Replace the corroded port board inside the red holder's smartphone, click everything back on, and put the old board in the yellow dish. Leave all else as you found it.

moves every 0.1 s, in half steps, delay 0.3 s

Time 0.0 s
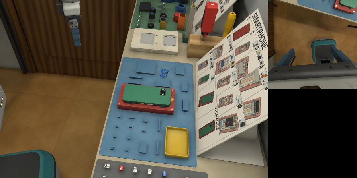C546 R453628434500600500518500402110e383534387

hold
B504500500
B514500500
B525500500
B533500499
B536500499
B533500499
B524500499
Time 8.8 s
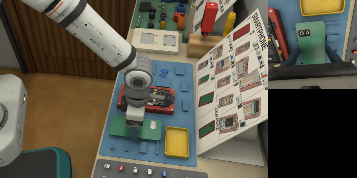C546 R503665367500600500485500401081e434546372

R525490594
R527500598
R522506584
R515514565
R511516541
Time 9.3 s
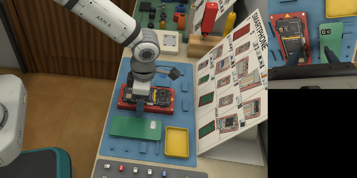C546 R509659388499600500485499401062e435546381

R505514518
R501510502
R499508498
R499506498
hold
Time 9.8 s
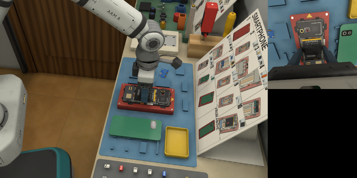C546 R512662397499600500485500401062e438549385

hold
R500502500500500500489
hold
hold
hold
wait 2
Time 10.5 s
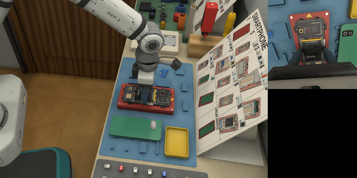C546 R512663397500600500485500401057e439549385

R500500500500500500495
R500498500
R500494500
R500488500
R500484500
hold
R500496500
hold
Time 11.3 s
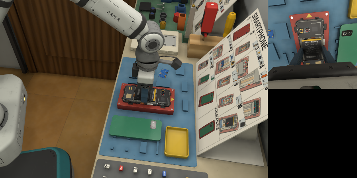C546 R512661397500600500485500401055e438549385

hold
R518488519
R537478540
R555482560
R564492570
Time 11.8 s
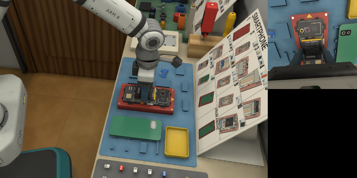C546 R513660398500600500485500401055e438549385

R570498576
R571500577
R570502576
R569508574
R565518572
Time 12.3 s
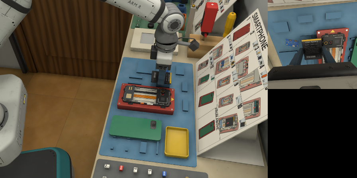C546 R530657417499600500485500401055e449561395

R557528563
R539540544
R520544523
R508534509
R502518503
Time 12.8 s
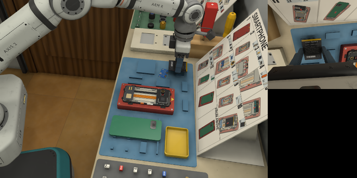C546 R546663434499600500485500401055e462581404

R499508498
hold
hold
R500500500
hold
hold
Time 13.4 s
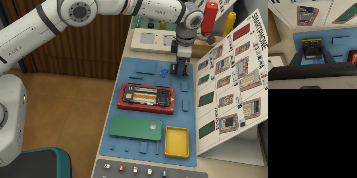C546 R547668435500600500485500401055e463584405

hold
R500500500500500500514
R500500500500500500505
hold
hold
hold
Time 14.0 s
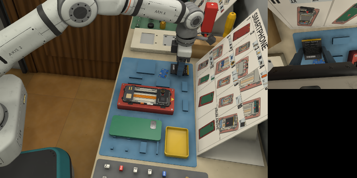C546 R547668435500600500485500401060e464584405

R499494498
R499486498
R494472492500490500500
R491460482500474500485
R482460466500456500500
R474470450500440500500
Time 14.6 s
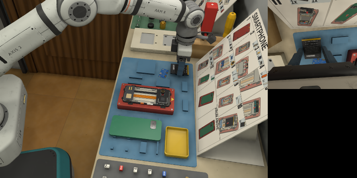C546 R547665435500600500488500401060e463582405

R469482439500430500500
R466488431500428500500
R465494430500430500500
R464496428498430501500
R464498428498428501500
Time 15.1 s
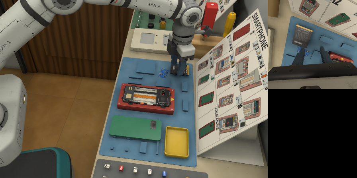C546 R540658421500600500542500409045e456569397

R465500430500428500500
R465504434500430500500
R468506442498434501500
R477510455498444501500
R486514468500458500500
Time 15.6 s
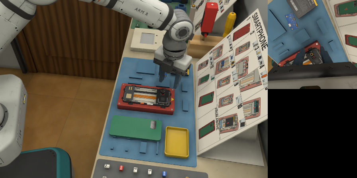C546 R530658402500600501589500454045e449558388

R492512484500476500500
hold
R499502498500498500500
hold
hold
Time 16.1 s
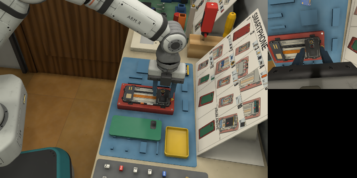C546 R527661395500600500599500485045e447556384

R500504500
R500508500
R498510501
R498508501
hold
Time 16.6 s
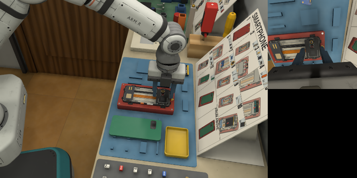C546 R527662395500600500599500485045e448557384

hold
R500502500500500500493
hold
hold
R500502500
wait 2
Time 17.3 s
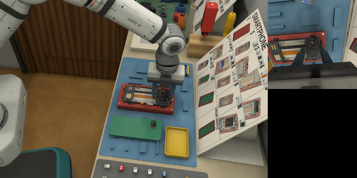C546 R527663395500600500599500485042e448557384

R500502500500500500495
R500498500
R500494500
R500488500
R498482501
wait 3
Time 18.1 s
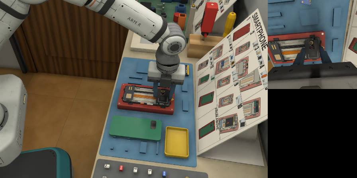C546 R527661395500600500599500485041e447556384

hold
R518492495
R541486489
R560492486
R570502487
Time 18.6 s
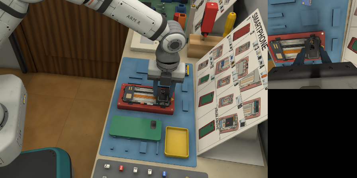C546 R528660395500600500599500485041e448557384

R564518488
R551532490
R529538493
R512538497
R503528501
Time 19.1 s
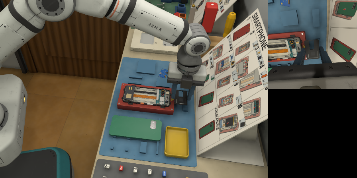C546 R544662391499600500599501485041e459569383

R500518500
hold
hold
R500502500498498501514
R500502500498498501504
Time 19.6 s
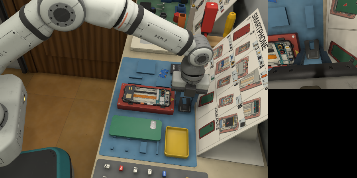C546 R546668391500600500599500485041e461572383

R498502501500500500500
R497492499
R494480499
R488462501498500501500
R476450504496500501488
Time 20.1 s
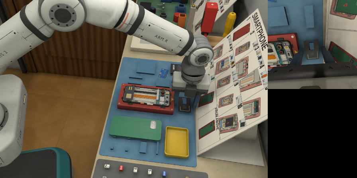C546 R545668391500600500599500486045e461572383

R446452510491500501500
R420464510487500502500
R407482512485500503500
R404490514485500503500
R404496514488500503500
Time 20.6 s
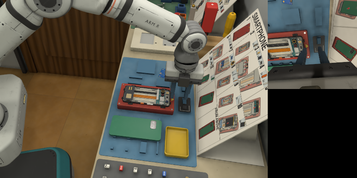C546 R535658392499600494599500485033e452561385

R405498513488500503500
R409502511488500503500
R414506512485500503500
R432514510488500503500
R454518507492500503500
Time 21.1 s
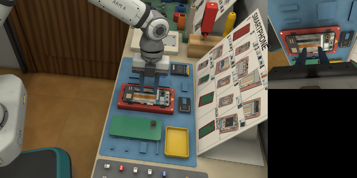C546 R509657396497598481599500485033e436548389

R475518502
R491512501498502501500
R500510500
R501508502
R500504500
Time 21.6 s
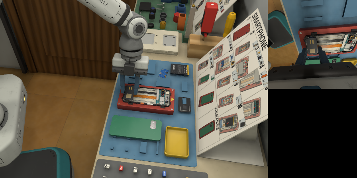C546 R498661398496597475599500485033e432546391

hold
R500500500500500500492
hold
hold
hold
hold
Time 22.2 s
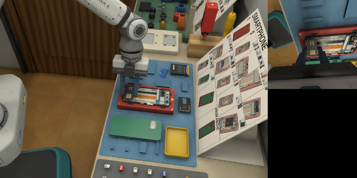C546 R498662398496597475599500485030e433547392

R500500500500500500495
hold
R500496500
R500490500
R500484500
R500486500
R500494500
hold
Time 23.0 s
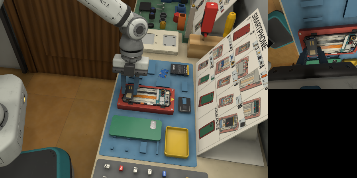C546 R498660398496597475599500485029e432546391

hold
R504492521
R510484547
R514490568
R516500578
R517516575
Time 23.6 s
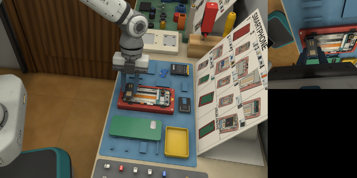C546 R499659401496597475599500485029e432546393

R513530563
R510540539
R504542517
R501532504
R500520500
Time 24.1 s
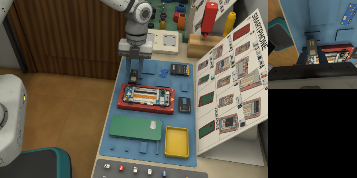C546 R503662419495597474599501485029e438553403

R500508500
hold
hold
R499502498500500500514
R499502498500500500505
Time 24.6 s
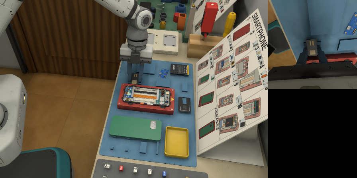C546 R503668420496597475599500485029e440555404

hold
hold
R500498500
hold
R500494500
R500486500
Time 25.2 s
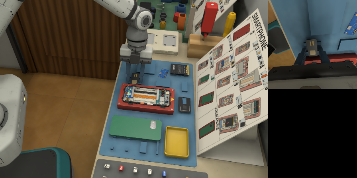C546 R503668420496597475599500485034e440555404

R502474496502500499500
R508462487505500497500
R520460469509500496478
R536470449513498494500
R548484434516498492500
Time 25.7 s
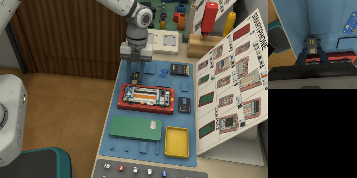C546 R504664419496597475599500485034e438553402

R549492429517500493500
R546498433516500494500
R544502437514500493500
R538508446513500491500
R528512459512500492500
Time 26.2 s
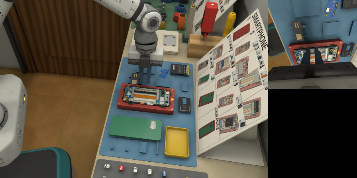C546 R514659404502599489599496485012e439550390

R518516476508498497500
R508514490
R501510497
R498508501
R500506500
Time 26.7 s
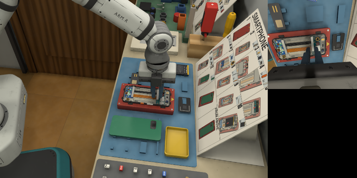C546 R522662393507600499599493486012e442552384

hold
hold
R500502500500502500495
hold
hold
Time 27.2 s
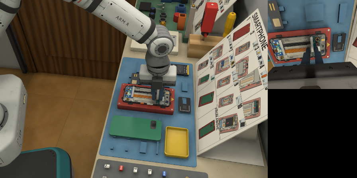C546 R522663393507600499599493486012e443552384

hold
R500500500
R500496500500500500497
R500494500
R500492500
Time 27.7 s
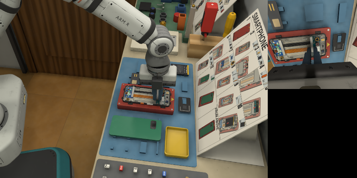C546 R522663393507600499599493485006e443552384

R500494500500500500507
hold
hold
hold
hold
